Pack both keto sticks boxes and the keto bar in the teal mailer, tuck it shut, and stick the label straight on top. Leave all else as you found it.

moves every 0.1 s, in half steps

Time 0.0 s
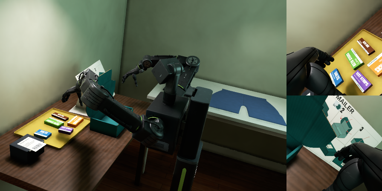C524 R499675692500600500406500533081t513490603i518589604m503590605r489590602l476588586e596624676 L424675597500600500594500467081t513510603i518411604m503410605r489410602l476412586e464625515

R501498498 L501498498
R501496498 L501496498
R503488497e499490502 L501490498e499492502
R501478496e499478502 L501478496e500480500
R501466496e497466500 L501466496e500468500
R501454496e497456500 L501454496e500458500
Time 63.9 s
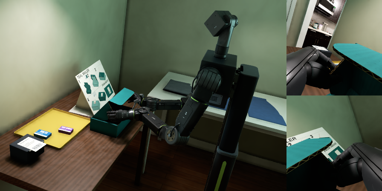C524 R496692666407535511503478597003t515530605i520546607m504544604r490547601l477543591e608679656 L475692607421535550559523577000t515465605i518453606m503457605r490455602l477458591e564677541

Rt499495499i501509500m500506500r500506500l499505500
Rt498493500i500514499m500509501r500508501l500512500
Rt498495500i498513497l500509500
Ri497504498m500505501r499503501l500507500
Rt499500500i498498500l500504500
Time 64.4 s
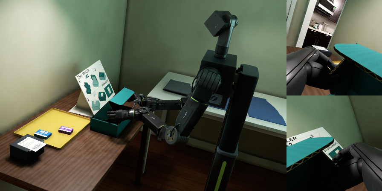C524 R495692665407536511503478597020t513524605i518559605m504554605r490555602l476554591e608678656 L475692607421535550559523577000t515465604i518453606m503457605r490455602l477458591e564677541

Ri499496501
R506498500i500497500 Lt495484493m501503499r500501500
R528490498
R552482495503500500500t500498500i500501500m499502500r500502500l500503500
R566474497507496495500t500492500i500507500m499508500r500508500l500508500
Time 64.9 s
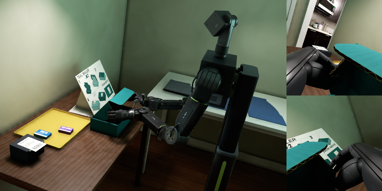C524 R499691665407536511503477597019t513524605i518555605m504555605r489555602l476557591e611679656 L475692607421535550559523577000t514465604i518453606m504457605r490456602l477458591e564677541

R567470500514492491500t500487500i500513500m500513500r501510500l500511500
R559468506520486483500t500487500i500513500m500514500r500511500l501511501e557494547
R549466511526482480500m500509500r500509500
R542464513531478477500l501503500
R536462513532476475500l500503500
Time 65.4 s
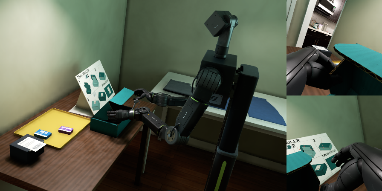C524 R510685666411546508489463592049t513509605i518570605m503570605r489570603l477571592e622678665 L475692607421535550559523577000t514465604i518453606m504456605r490456602l477458591e564677541

R529460509532476475500
R522462506534476474500
R513460501534476474500 Lt494485493r500501500
R502460494535476472500l499501499
R491458486535476472500e472474553
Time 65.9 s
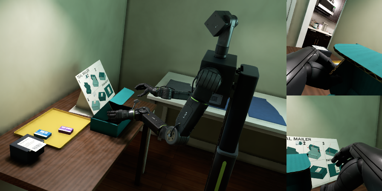C524 R514678667419558506469449580050t513508605i518570605m503571605r489571603l477573592e625674676 L475692607421535550559523577000t514465604i518453606m504457605r490457602l477458591e564677541

R477458477535474472500l500500499
R468460470535474472500l500499500
R461460466535474472500
R458460463535474472500
R456462462532476472500
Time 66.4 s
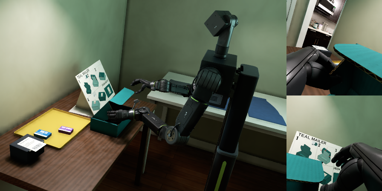C524 R507670661432572509444440557050t513508605i518570605m503571605r489571603l477573592e615670683 L475692607421535550559523577000t514466604i518453606m504457605r490457602l477458591e564677541

R455466458532476472500
R453474451532476472500
R448490441534474474500e413478493
R443504437531476474500 Li498513494r500501500
R451518447526482480500
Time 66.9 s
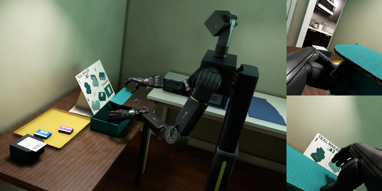C524 R497668651444581516426442534050t512508605i518570605m503571605r489571603l477573592e599666682 L475692607421535550559523577000t514466605i517454605m504457605r490457602l477458591e564677541

R462528464518488486500
R473538482
R481546494
R483550501t501499499
R485548502500498500500
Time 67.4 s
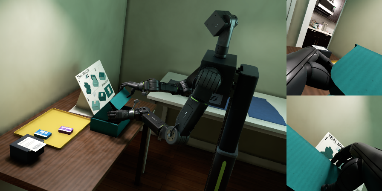C524 R492675649447583519422444528049t512509605i518570605m503571605r489571603l477573592e594666679 L475692607421535550559523577000t513466605i516454605m504457605r490458602l477458591e564677541

R489536504
hold
L500498500
Rt501499501m500498500r500499499
hold
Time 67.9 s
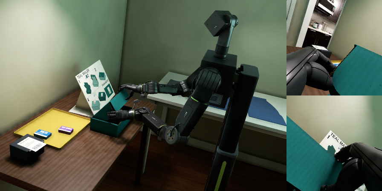C524 R491679649447583519422444527052t513508604i518572605m503572605r489572602l477573592e594667678 L475692607421535550559523577000t512467605i516455605m504457605r490458602l477458591e564677541

hold
Ri499498500m500497499 Lt498491497i500506498m500501500
Rt501500500i499497500r501498500 Lt501500500i500500501m500501500
Rt500504500m500498500r500499500l500496500 Lt500501500i500499500m500499500r500499500l500499500
Rt500510499i500495500m500497500r500498500 Lt500501500i500498500m500498500r500498500l500498500
Rt501515499i500492500m500496500 Lt500501499i500498499m500497499r500497500l500497500
